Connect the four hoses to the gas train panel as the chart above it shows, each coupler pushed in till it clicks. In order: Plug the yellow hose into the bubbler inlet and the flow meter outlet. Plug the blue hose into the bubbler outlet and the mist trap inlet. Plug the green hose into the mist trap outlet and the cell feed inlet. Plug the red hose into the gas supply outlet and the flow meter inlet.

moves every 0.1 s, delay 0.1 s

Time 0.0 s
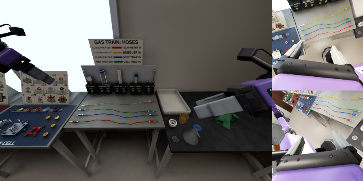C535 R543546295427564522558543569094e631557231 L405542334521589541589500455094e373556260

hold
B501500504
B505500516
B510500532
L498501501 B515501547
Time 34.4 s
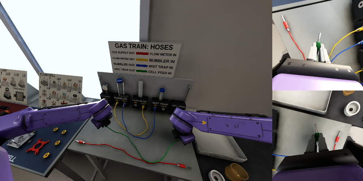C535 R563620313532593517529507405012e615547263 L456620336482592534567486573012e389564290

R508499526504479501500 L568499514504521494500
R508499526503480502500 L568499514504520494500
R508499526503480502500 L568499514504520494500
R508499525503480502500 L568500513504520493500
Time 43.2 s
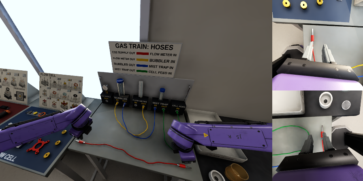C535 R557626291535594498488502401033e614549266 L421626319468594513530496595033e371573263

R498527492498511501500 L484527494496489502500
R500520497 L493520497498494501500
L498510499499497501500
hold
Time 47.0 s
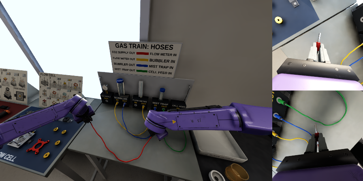C535 R528622325519592535552521417012e594547282 L425622347489593535582489555012e373571268

R466497541506479505500 L508497532502521497500
R466498541506479505500 L509497533502521496500
R465497542505479505500 L508497532502521496500
R465497542505479506500 L508497532502521496500
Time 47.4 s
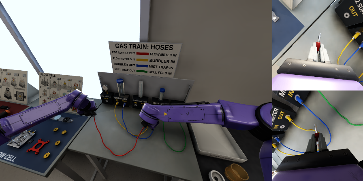C535 R516621341503590544570530435012e589552287 L428621359503593537594485531012e375570273

R465497541504479506500 L508497532501521496500
R467498539504479507500 L508498531501520496500
R468499539504479507500 L509499531501520496500
R473505536504479507500 L508505529501521496500
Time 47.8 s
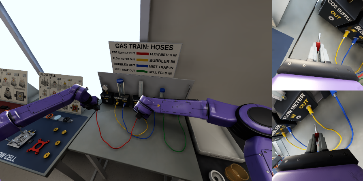C535 R503620355485587546582537457012e583559291 L431620370517592536598480505012e379569280

R479511533503480506500 L508511527500520497500
R489519527502484505500 L506519523500516497500
R496522522502489504500 L506522519500510498500
R501517513 L503517512500505499500
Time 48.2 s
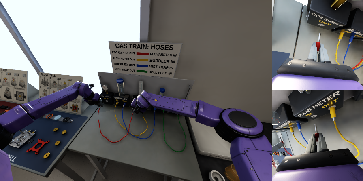C535 R496625367469585543587543478012e580568294 L434624380528591530596476483012e385570287

hold
hold
R500500499
hold
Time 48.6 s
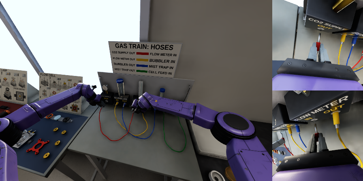C535 R496628369466583543587545481012e580570294 L434628382529591530595476480012e386571289

hold
R500501502497499501500 L501502502
R500501503495497501500 L502502504
R501501506 L502502506
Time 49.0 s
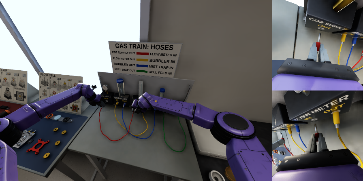C535 R496628370465584542587545481012e579571295 L434628383529591530595476480012e387571289

R502501508498499501500 L502501508
R502500510 L503500510
R503499512 L503499513
R503499514 L503499514501500500500
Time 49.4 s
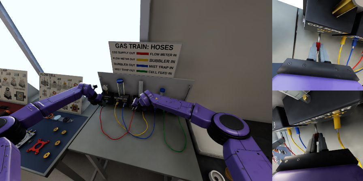C535 R496628373464585538587545481012e577572295 L435628386529591529595476480012e390571292

R504499515501500500500 L503499516
R504500516 L504501515501500500500
R505500515503500500500 L504500515
R505500515 L504500514502500499500
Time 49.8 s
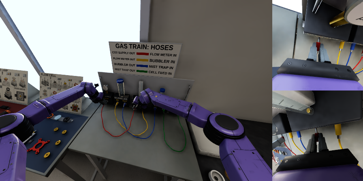C534 R497628378464585538587545482012e575574297 L436628391529591530595476480012e394571296

R505499515 L504500515
R505499517 L504500516
R505500518 L504500518503500500500
R505500517 L504500515
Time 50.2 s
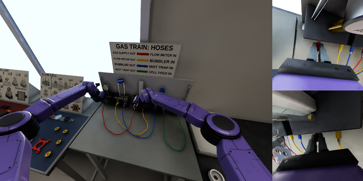C534 R498628381464585538587545482012e573574298 L437628394530591530595475480012e397572299

R504500513 L503500513
hold
L503500512
R502500506502501500500 L502501506502500500500
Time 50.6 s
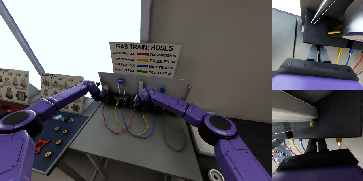C534 R499628383464585538587545482012e572575299 L437628395530591529595476480012e398572301

R500500500501501500500 L500501501501500500500
R500500499 L500501500
R500500499
hold
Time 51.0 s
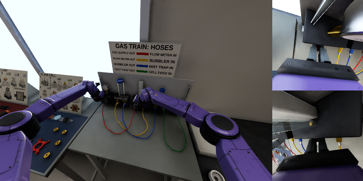C535 R498628380464585539587546482012e573574296 L436628393529591529595476480012e396571297

R500500500 L501501501
hold
L501500500500500500500
hold
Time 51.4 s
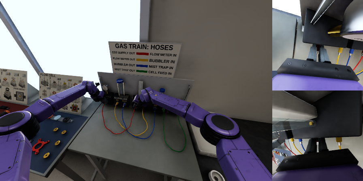C535 R498628380464585539587545482012e573574296 L436628393529591529595476480012e395571297

L500500500
hold
R500500499499500500515 L500500500500500500515
hold
R500499500500500500500
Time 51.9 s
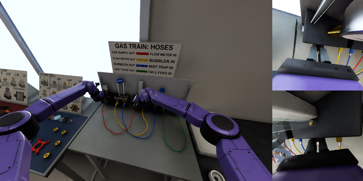C535 R498628380464585538587545481027e573574296 L436628393529591529595476480027e395571297

hold
hold
hold
hold
R502492485 L496491487
